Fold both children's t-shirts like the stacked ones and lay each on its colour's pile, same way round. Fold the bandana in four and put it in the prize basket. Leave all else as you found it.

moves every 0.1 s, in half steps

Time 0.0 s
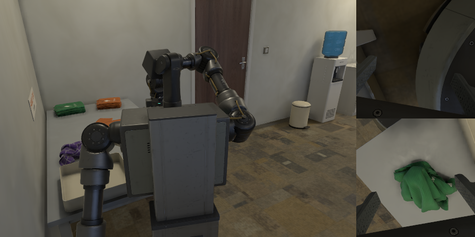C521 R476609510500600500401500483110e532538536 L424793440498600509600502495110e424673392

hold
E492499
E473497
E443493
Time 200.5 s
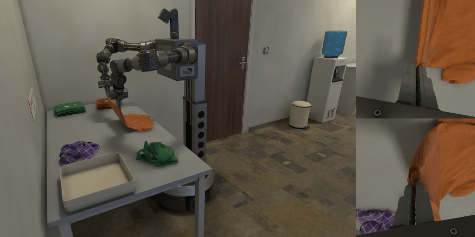C521 R369622679516594470589500546004e367534757 L400623620484594530589501546003e461542567

R452550475496502509500 L452550475496498507500e480524516
R454550475496502509500 L454550475496498507500
R453548473494502509500 L452548475496498509500
R454552475496502507500 L454552475494498509500
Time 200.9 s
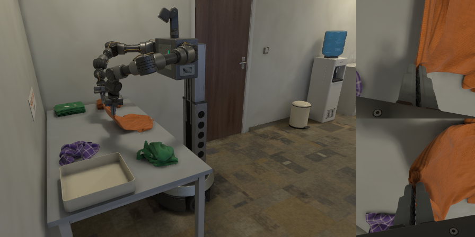C521 R360632674510594467589506545004e367540751 L391632616479594528588506547003e458547570

R456548478496502507500 L458550476494498507500
R460546478496502507500 L460546478496498507500
R461546481496502507500 L464546479496498507500
R464544479496502507500 L464544479496500507500
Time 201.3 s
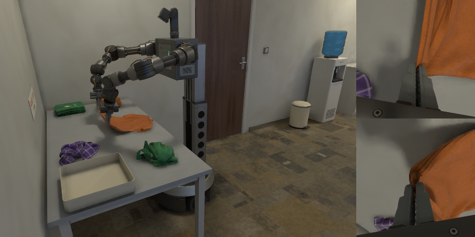C521 R351642670506593465589511544004e368547745 L383642611474593525587512547003e454554574

R464546479497502505500 L464546479496500507500
R462548479497500505500 L462548479496498507500
R462556479496500507500 L464556479497498505500
R462566479496502507500 L462566479497498505500
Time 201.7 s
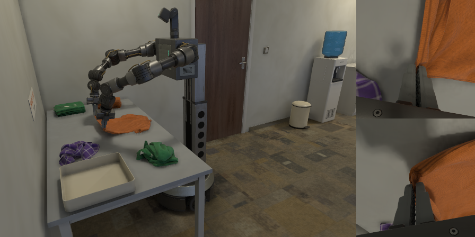C521 R345650666503593463589514543004e370555738 L376650608471593523587516547003e451560580

R462570479496502507500 L462572479496498507500
R463566481496502507500 L465568482496498507500
R478544487 L476544486
hold
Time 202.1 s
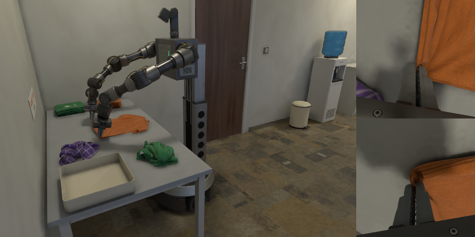C521 R337663662499592461589519542004e375567729 L369664604467592521586520548003e447570589

R498500500
hold
hold
hold
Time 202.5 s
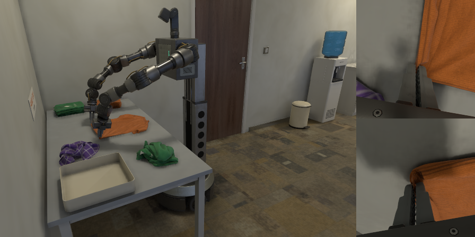C521 R337664662498592461589520542004e375567729 L369665604466592521585520548003e446570589

L500500500
hold
R498500500 L500500500
hold
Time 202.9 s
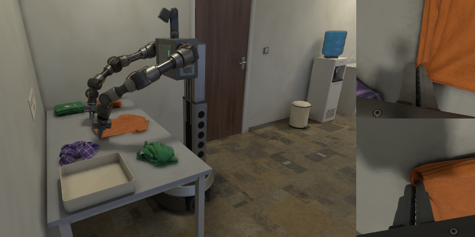C521 R337664662498592461589520542004e375567729 L369665603466592521585520548003e446570589

hold
hold
hold
hold
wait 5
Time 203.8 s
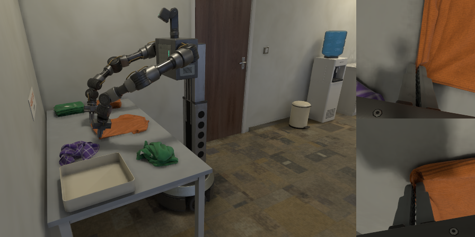C521 R337664662498592461589520542004e375567729 L368665603466592521585520548003e446570589

hold
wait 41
R495502497497502503525 L493500496497498503526
R487504493494502507500 L485500493496498507500
R482504490494502509500 L482502490493498511500
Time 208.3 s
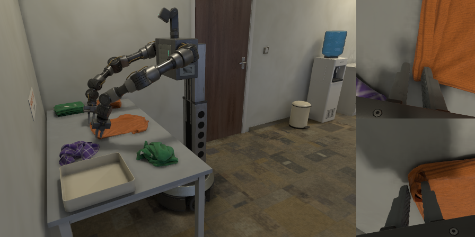C521 R335665661495591459588523541025e375568729 L367665603464591519584524548025e446570589

R476502488496502509500 L478502487493498511500
R472500487493502511500 L477502484493498511500
R468500488493502513500 L474500480493498513500
R465502490493504515500 L472502477493496515500
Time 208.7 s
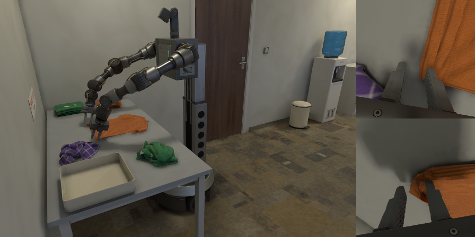C521 R330665659489589456587530539029e376570728 L363665600457589515582531548029e447572590

R466502488493504515500 L470500477492496517500
R468500488491502514500 L472500477492496517500
R467494490491502514500 L474494478493498515500
R473468492493502513500 L479468483493498513500e504482481
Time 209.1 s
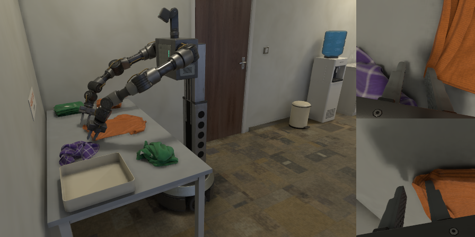C521 R324665657480585451584540535029e378573728 L357665595448585509577542548029e447574590

R489442493493502511471e469452536 L486440497496498509471e509458463
R530440493497502503500e465440545 L511440531500500502500
R577462495503500495500 L537462570503502495500
R604478493507498489500 L551480592505502489500
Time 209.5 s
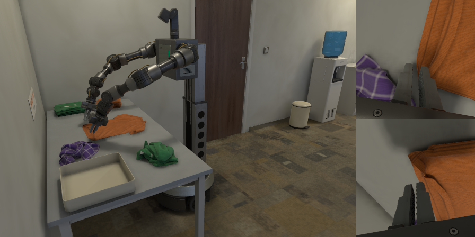C521 R331655655478584451584542534000e372564735 L360655603447584509576544548004e450567583

R607482492507496487500 L550484594507502487500
R609484492507496487500 L550484596507502487500
R602486493507498487500 L547486589507502489500
R566490497e497484495 L530490556504502493500
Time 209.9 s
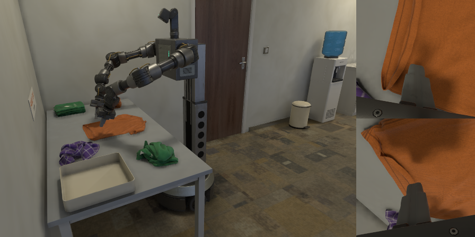C521 R351652653485588454586534537000e370559738 L370652620453588513580536548000e450565582

R528496496503498497500 L513496524
hold
R498502500
hold
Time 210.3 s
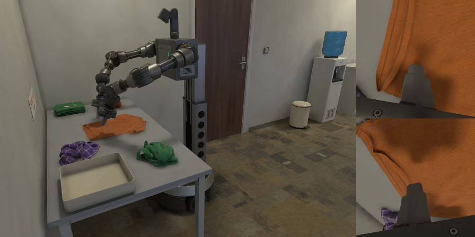C521 R352652653486588455586533538000e370558737 L370652621454588513580535548000e450565582

hold
L502498502
R502498500
hold
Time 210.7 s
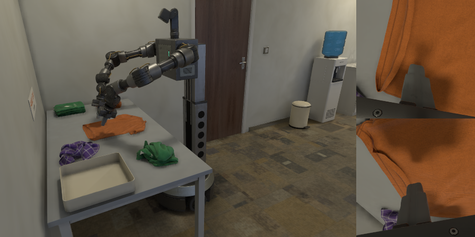C521 R353652653486588455586533538000e370558737 L370652622454588513580535548000e450564582

hold
hold
R513492513505488503530 L503490497496508499528e496484499
R529484527510476509500 L506482493490516500500e495472497
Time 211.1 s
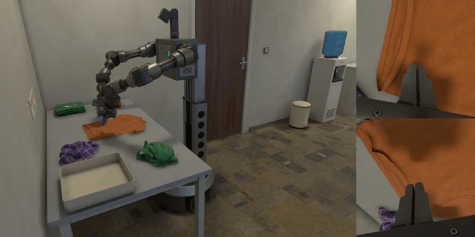C521 R354652654487588455585533540002e370557738 L370652621455588513581535547002e450564582

R535476535514470511500 L506476491485520501500
R537478535516468512500 L510480492485520501500
R537478535516466512500 L507478489487520501500
R537480535516466510500 L507480489488520499500
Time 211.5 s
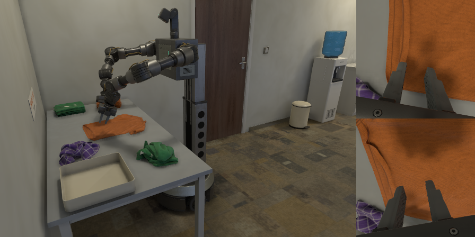C521 R361647661488591461572535561030e369549740 L372647620456589511586539532028e449558581

R537480535514468509500 L505478489486520499500
R536476533514466509500 L506476491485520501500
R535478535514466509500 L506478491485520501500
R535478535515466507500 L507478489488520499500
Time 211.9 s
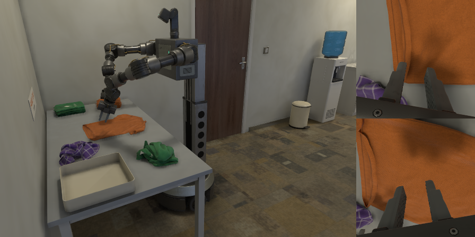C521 R369642669490595469551532580030e368542741 L373643617457590508590542514028e449553580

R538478533515466506500e502462492 L507478489488520499500
R538480533515466506500e503458495 L506478491488520499500
R538480533513466505500 L508480492488520499500e498468498
R537480535513466505500 L506478491486520499500e498472500
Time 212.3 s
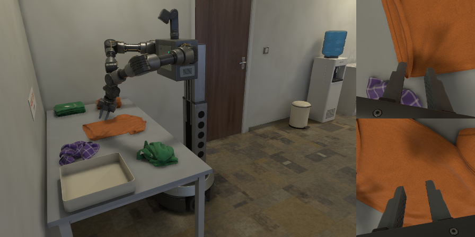C521 R376638675493597476530525592030e369535740 L374638615458591507591542498028e449548579

R533476534513466505500 L506474491485520501500e498470502
R537480535513466505500e502482502 L508480492486520499500e500476500
R537478535514464503500e500490508 L507480489488520499500e503472497
R538480533512466501500e501492506 L506480491488520497500
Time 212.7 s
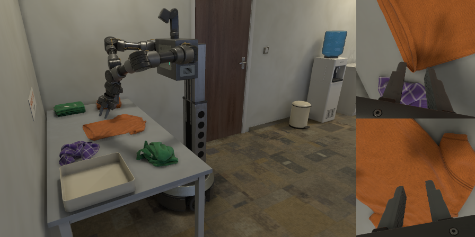C521 R382635681494598482509518598030e369530740 L375635614459591504590541484028e448543579

R533478534512464501500 L504478491488520499500
R535478535512464503500 L506478491488520499500
R537478535512464501500 L509478490488520499500
R538478533512464501500 L506476491488520497500
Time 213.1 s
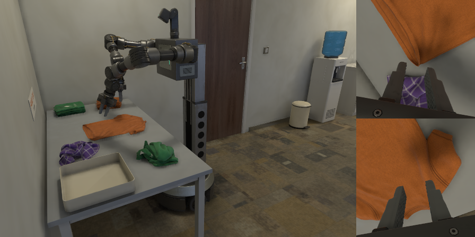C521 R390630689497599490482509598030e370525740 L377630611460592502586538466028e449538579

R536480533513466499500 L506478491488520497500
R535480535513466499500 L504478491486522497500
R535478535513466499500 L507480489486522497500
R534480532511466498500 L506480491488520497500
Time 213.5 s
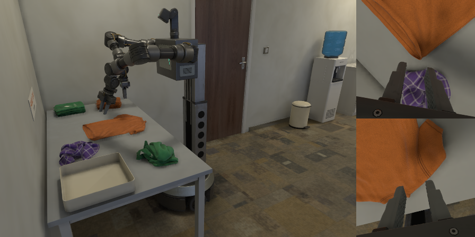C521 R397626695499600498459502591030e371521739 L378626610462593500581533451028e449533579

R524486522507478497500 L505486495
hold
hold
R498500500500500500500
